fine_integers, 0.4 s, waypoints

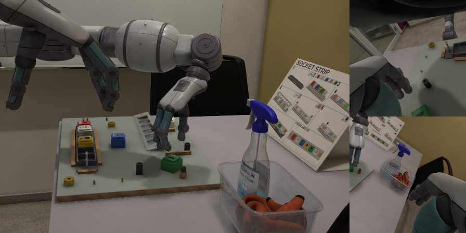R 613 -323 315, 0 0 -100, 100 0 0, 119, tips 21 -14 152, 30 130 154, 6 130 155. L 883 -7 110, 0 -1 -100, 75 66 0, 60, tips 21 -18 153, 34 -98 155, 9 -98 155. Base. Camera 638 -946 487, 24 92 -31, 97 -24 5
61325,-32323,31517,-22213,-22210,2,11900,2127,-1361,15190,2994,12961,15360,574,13027,15451,88288,-707,10996,12884,28601,-67,6012,2125,-1773,15296,3365,-9822,15473,940,-9828,15455,0,0,0

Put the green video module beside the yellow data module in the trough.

61350,-32319,31493,-22212,-22209,6,11900,2125,-1353,15192,2996,12955,15362,572,13023,15453,88203,-429,5378,12910,28675,9,6017,2129,-1783,15297,3361,-9773,15473,937,-9833,15451,6,-4,-1
